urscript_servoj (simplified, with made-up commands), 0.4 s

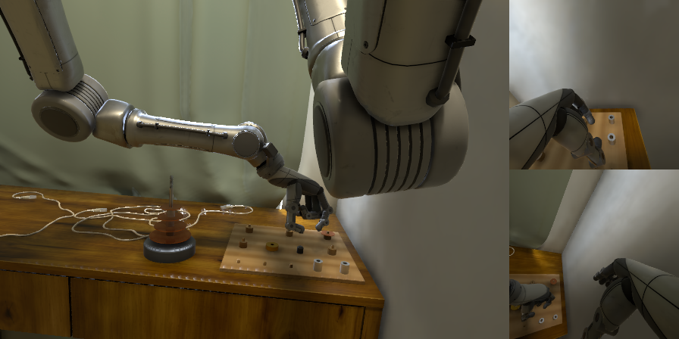R joints 34 -9 -33 113 -15 -115 35, 562 13 370, 0 0 -100, 100 0 0, 104, tips 9 -10 133, 25 112 135, 7 113 135, -11 113 131. L joints 20 32 -47 97 37 -42 31, 577 92 82, -12 -36 -92, -91 41 -4, 15, tips 16 -29 123, 18 -73 124, 7 -47 80, -11 -44 71. Torso joints 887. Camera 26 -244 323, 72 67 -18, 68 -73 7
right: servoj([0.5883, -0.1632, -0.5692, 1.9734, -0.2579, -2.0158, 0.6186])
right: rq_move(0)
right: set_thumb([0.009, -0.010, 0.133])
right: set_index([0.025, 0.112, 0.135])
right: set_middle([0.007, 0.113, 0.135])
right: set_ring([-0.011, 0.113, 0.131])
left: servoj([0.3463, 0.5552, -0.8169, 1.6904, 0.6461, -0.7365, 0.5437])
left: rq_move(218)
left: set_thumb([0.016, -0.029, 0.123])
left: set_index([0.018, -0.073, 0.124])
left: set_middle([0.007, -0.047, 0.080])
left: set_ring([-0.011, -0.044, 0.071])
set_torso([0.887])

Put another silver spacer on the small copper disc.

left: servoj([0.3347, 0.4977, -0.8215, 1.5977, 0.5938, -0.6849, 0.5319])
left: rq_move(219)
left: set_thumb([0.016, -0.028, 0.123])
left: set_index([0.018, -0.072, 0.123])
